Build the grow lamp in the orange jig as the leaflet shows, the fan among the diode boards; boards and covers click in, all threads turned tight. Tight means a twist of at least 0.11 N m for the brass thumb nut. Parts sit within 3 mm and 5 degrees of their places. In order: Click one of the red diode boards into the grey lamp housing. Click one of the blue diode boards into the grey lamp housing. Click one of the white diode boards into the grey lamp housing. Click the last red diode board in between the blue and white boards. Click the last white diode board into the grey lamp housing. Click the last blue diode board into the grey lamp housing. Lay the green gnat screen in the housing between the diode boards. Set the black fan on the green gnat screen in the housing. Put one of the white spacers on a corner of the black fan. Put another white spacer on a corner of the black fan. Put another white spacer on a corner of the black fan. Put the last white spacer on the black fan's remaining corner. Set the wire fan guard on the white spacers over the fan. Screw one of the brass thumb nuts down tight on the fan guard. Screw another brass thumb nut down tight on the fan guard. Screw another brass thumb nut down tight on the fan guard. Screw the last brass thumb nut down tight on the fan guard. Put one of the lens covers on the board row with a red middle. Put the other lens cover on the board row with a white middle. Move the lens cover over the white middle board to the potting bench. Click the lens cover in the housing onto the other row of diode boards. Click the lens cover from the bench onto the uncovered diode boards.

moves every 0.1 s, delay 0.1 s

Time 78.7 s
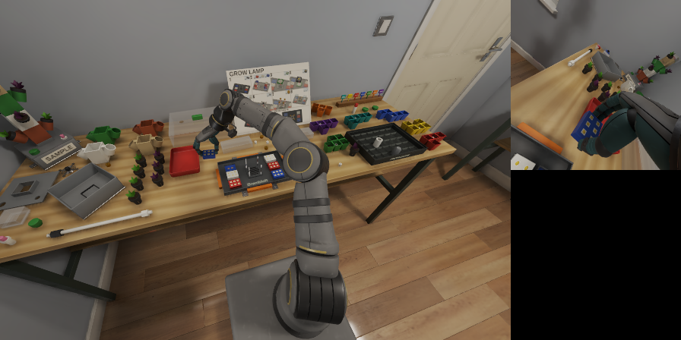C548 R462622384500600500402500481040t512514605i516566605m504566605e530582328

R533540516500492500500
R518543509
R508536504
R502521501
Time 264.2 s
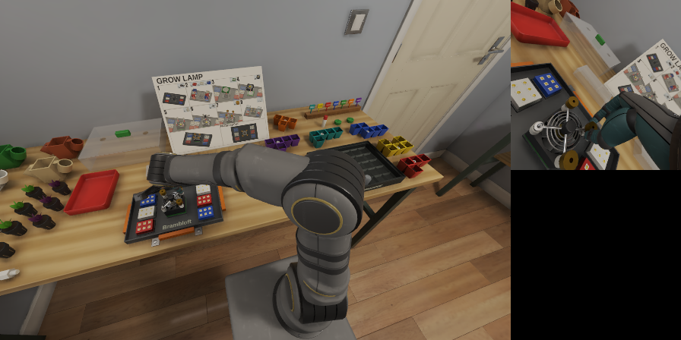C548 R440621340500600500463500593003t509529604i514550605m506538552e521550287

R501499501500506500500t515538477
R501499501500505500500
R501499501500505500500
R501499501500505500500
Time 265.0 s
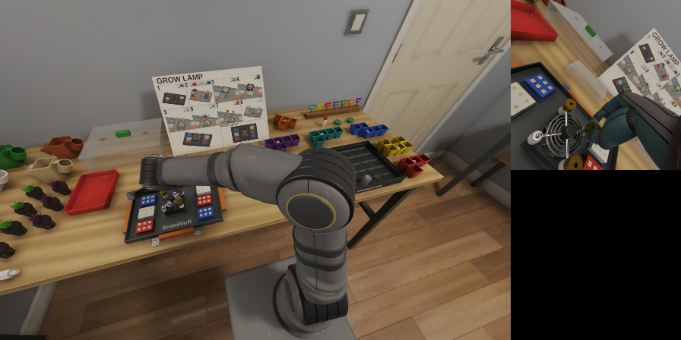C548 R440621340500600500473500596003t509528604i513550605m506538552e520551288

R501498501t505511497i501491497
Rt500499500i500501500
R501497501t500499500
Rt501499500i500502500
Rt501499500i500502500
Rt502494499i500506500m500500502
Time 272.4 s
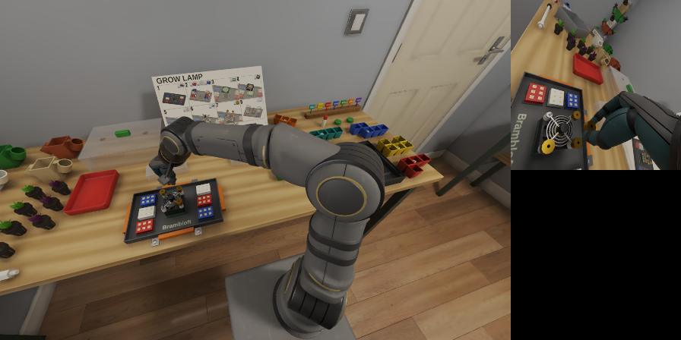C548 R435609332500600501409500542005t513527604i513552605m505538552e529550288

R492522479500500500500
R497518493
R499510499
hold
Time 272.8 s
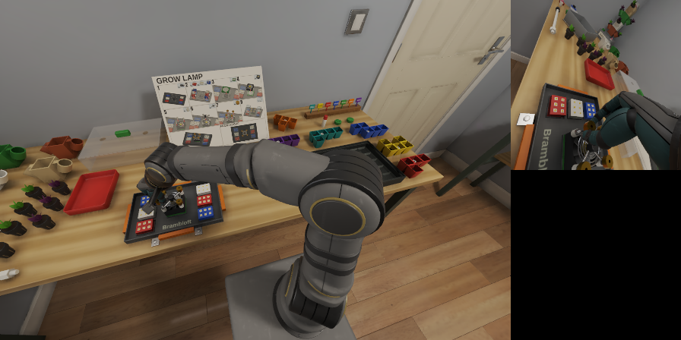C548 R432616324500600501409500542005t513527604i513552605m505538552e527549286

hold
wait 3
R502502500
R502505501
R502506501
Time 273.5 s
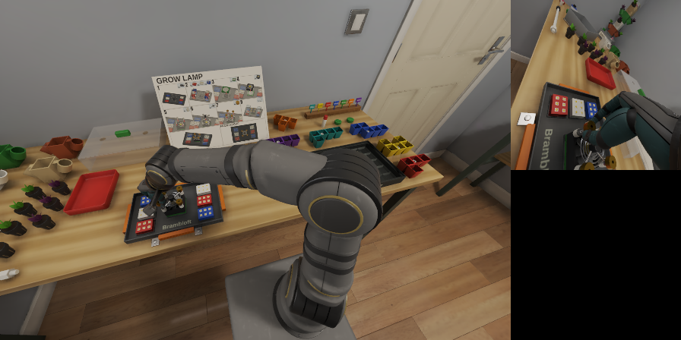C548 R432616324500600501409500542005t513527604i513552605m505538552e527549286

R501505501
R501505500
R501504501
R501503501
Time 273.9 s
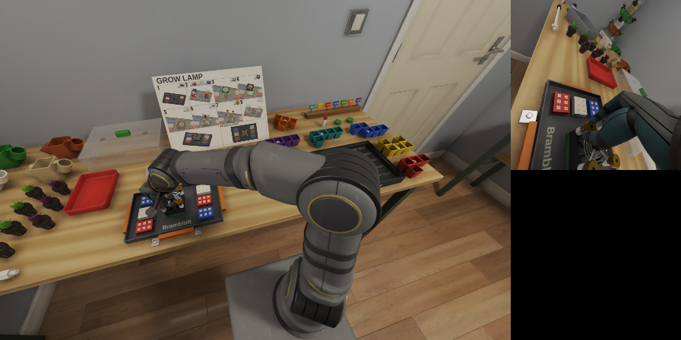C548 R432619324500600501409500542005t513527604i513552605m505538552e526550287

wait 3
Rt500505499i501495499
Rt500499500i500499500
R501500500i500501500
R502500500t500498500i500501500
R505500502499501500500t500498500i500502500
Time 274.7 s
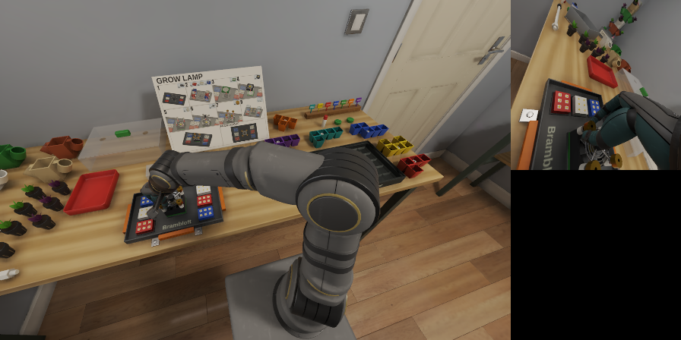C548 R432619324500600501409500542007t513526604i513554605m505538552e526550287

R509500504t500497500i500502500
R516500505t500495500i500504500m500499504
R521500502i500503499m500500505
R520500496i500502499m500500506
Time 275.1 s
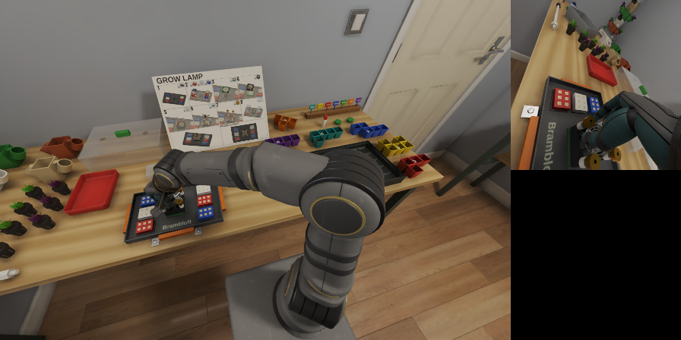C548 R436619325500600500410500543013t513523604i513559606m505537554e529549284

R514500490t500498500m500500505
R501499486m500500505
R490499485m500499503
R481500488i501499500m500500503
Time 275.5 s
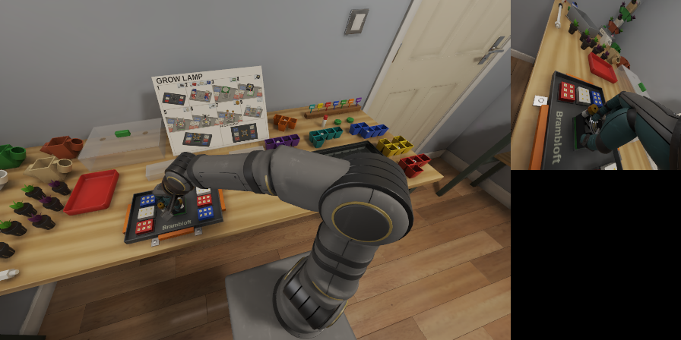C548 R440620323500600500410500544016t513521604i512561605m505537560e533549283

R478502493499499499500
R482501503500499500500i500510502
R492498514i499511502
R504496517i499507501
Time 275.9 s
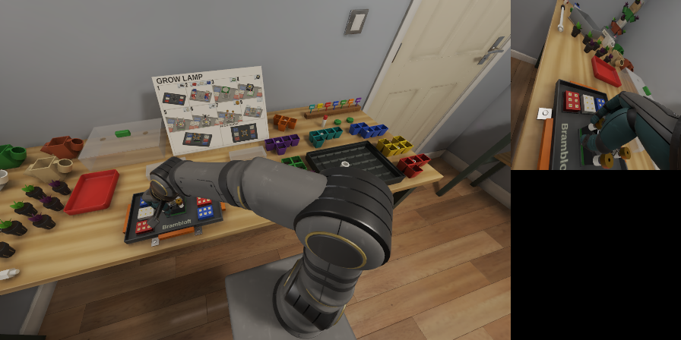C548 R434620320501600499410501543014t512520604i513557605m505537562e523548275

R513500514i499500501
R519502510e508498500
R518501503i500495500
R515497494i500494499
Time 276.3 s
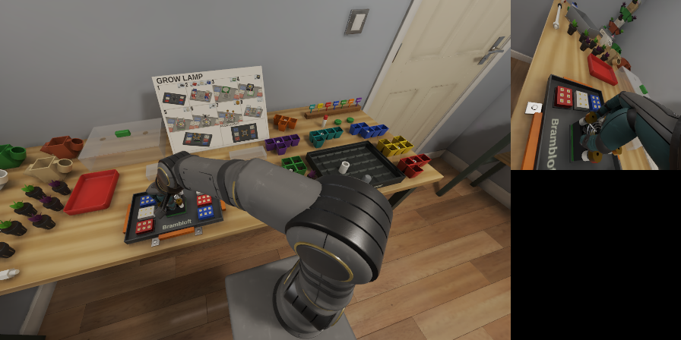C548 R437621325500600499410501543018t512520604i512564606m505537563e521548271

R506496488i500495499
R494498484
R483499487i501498500e494502499
R476500493e491502509
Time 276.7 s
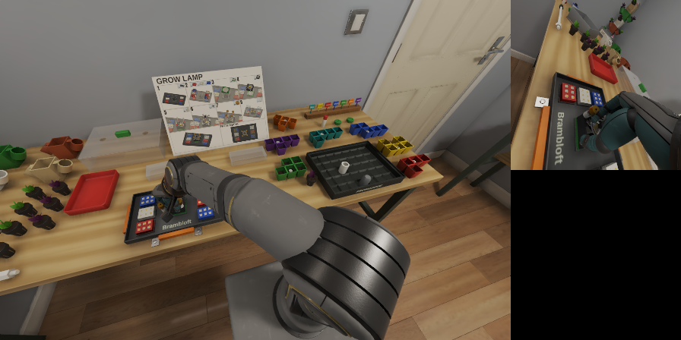C548 R438620321500600500410500543013t512520604i513554604m505537563e519549264

R481500504i500506501e491501515
R492500514i499509501
R506498517500500501500i499508501
R519499516i499506501e512497507
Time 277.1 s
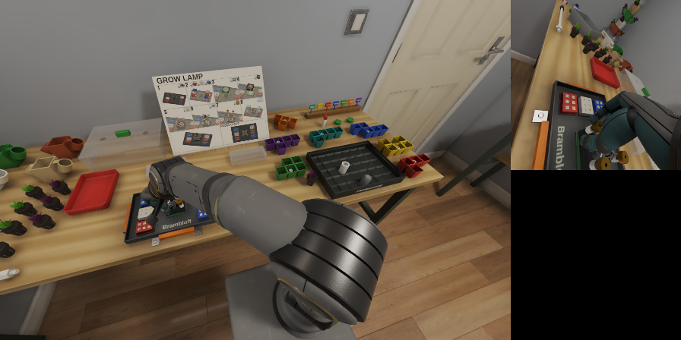C548 R433620322500600500410501543015t512520604i514558605m505537563e518549269

R523500509e511498496
R520501498
R508499489i500495499
R494499484i500494499
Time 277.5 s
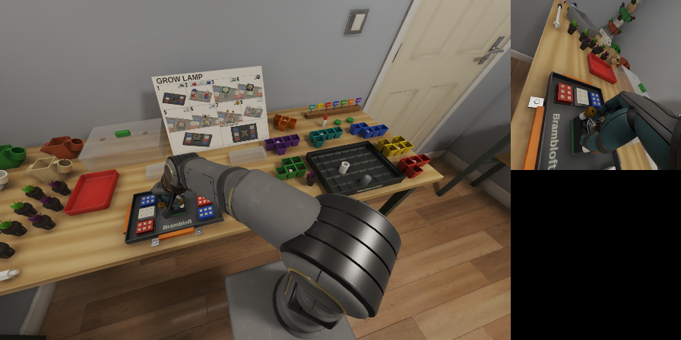C548 R440620324500600500410500543018t512520604i512565606m505537563e520549264

R483499486i501494499
R476500491i501497500e490501509
R479500502e490501513
R491501514i499509502e493501514
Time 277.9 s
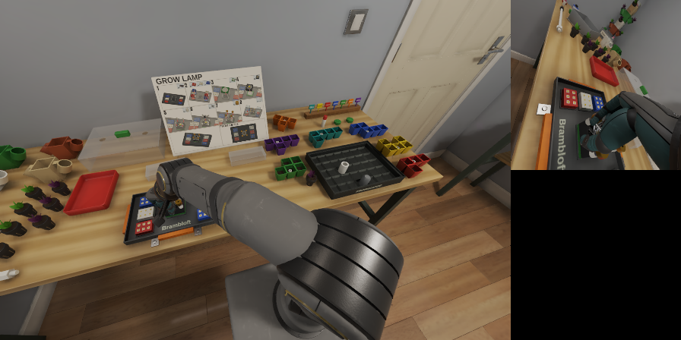C548 R434619320500600500410500543012t512520604i514551603m505537563e517549266

R506499518i499509502
R519499517i499508501
R524500509i499504501
R520501498i499498500
